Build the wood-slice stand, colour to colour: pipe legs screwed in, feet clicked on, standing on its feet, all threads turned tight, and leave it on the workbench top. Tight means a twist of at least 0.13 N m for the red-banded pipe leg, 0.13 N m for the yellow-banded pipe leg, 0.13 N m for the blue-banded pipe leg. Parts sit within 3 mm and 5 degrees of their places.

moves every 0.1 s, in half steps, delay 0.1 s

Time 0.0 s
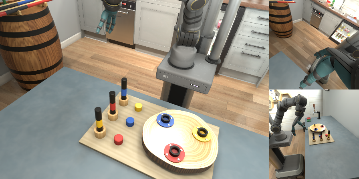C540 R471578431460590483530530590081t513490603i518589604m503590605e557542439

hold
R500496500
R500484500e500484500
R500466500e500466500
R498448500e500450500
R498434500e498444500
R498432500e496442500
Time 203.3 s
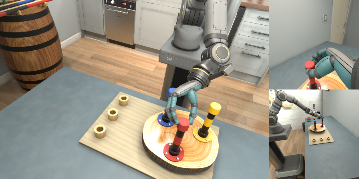C540 R536593329502564423400498495025t514520604i520558605m505556604e564519431

Rt500499500i501501500m500502500
Rt500499500i500502500m500502500
Rt500498500i500502500m500503500
R498500500502500498500t500494500i500506500m500506501
R498494500506500499500t499493500i500507500m500508501
R498486500512500499500t499496500
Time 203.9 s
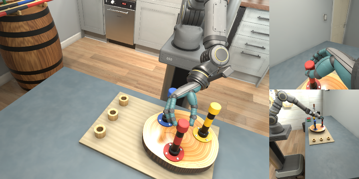C540 R536594329502564424400498495035t513515605i521563606m505561605e564520431

R496476498522500501500i499502500m500504500
R496468498530500502500
R493468495538500501500
R491470493542500499500
R485478492544500499500
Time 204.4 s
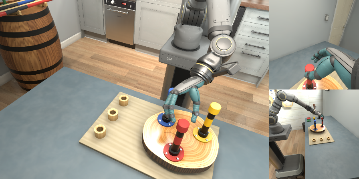C540 R535589329501576436400498495042t513512605i520566606m505566605e563519432

R483484492546500500500
R481488492546500500500
R479490489546500500500
R479492489542500499500
R479494491538498501500
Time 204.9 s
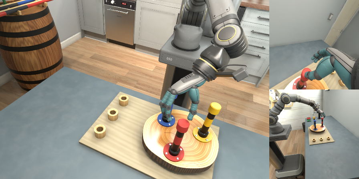C540 R532587328501593462400499496042t513512605i520566606m505567605e558525426

R485496494530498500500
R488496497522500501500
hold
R496498500
hold
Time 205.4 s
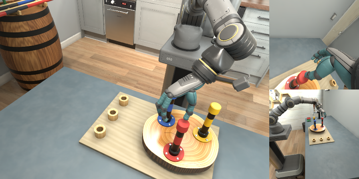C540 R529586327501598479400500495042t513512605i520566606m505567605e558535419

hold
hold
R498512500
R498524500
R498534500
R498536500
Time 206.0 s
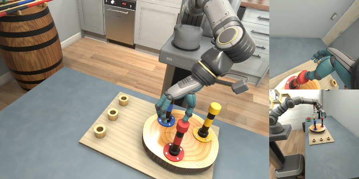C540 R529588327501598480400500495042t513512605i520566606m505567605e558535419

R500534500
R500542498
R500542496
hold
hold
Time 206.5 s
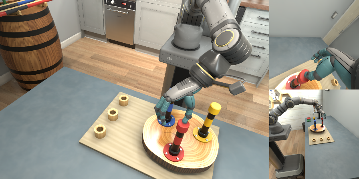C540 R529590327502597478400501495042t514512604i520566606m505567605e557536419

Rt498500501
hold
Rt497500501
R500544496
R501552494
R501556494
Rt496501501
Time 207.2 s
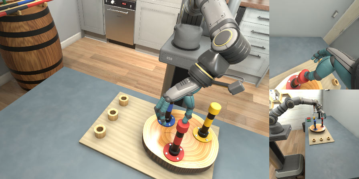C540 R529590327503597478400502495042t514512604i520566606m505567605e557536419

R497504494500500500500
hold
hold
Rt497501501
Rt499501501
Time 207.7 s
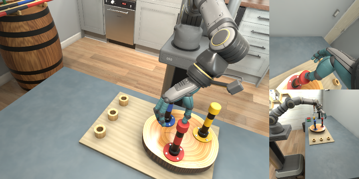C540 R529590326506597477400505495043t511511605i520566606m505567605e556536419

R502502500501500506500t499500501i500502500m500502500
R504496502505500509500t500499500
R512490503505500511500m500501500
R522486505505500511500t500498499
R534484504t501499499
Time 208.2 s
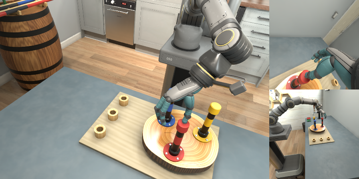C540 R529589327502598479400501495044t511512606i520568606m505568605e557535419

R540490503
R534504502t502500500
R522518501t501500500
R510532501t501505500i500495500m500495500
R502540502t500510500i500490500m500489500
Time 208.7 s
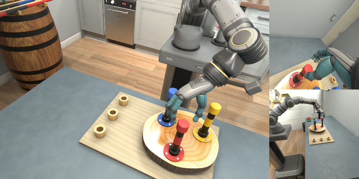C540 R535588327499598480400498495045t512511605i520568606m505568605e560534419

R500538502t500503500i500496500m500496500
R498526502t500506499i500497499m500497499
Rt500503500i500495500m500496500
Rt500504500i500494500
R498500500t500504500
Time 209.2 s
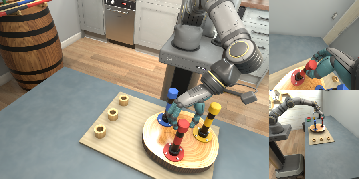C540 R536595327499598480400498495029t513519604i520561605m505560605e560535418

Rt500503499i500499499m500500499
R500498500t501507498i499498498m500498498
R500494500t501510497i499496498m500496498
R498490500t501509498
Rt501509498i499494499m500495499
hold
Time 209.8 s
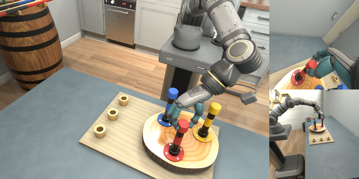C540 R536594327499598480400498495025t512521604i520558605m505559605e560536418

hold
R500492502i500495499
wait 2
Rt501508498i499496499
Rt500503500i500499500m500498500
Rt500499500i500501500m500501500
Rt500499500i500501500m500501500
R500488502t500498500i500502500m500502500
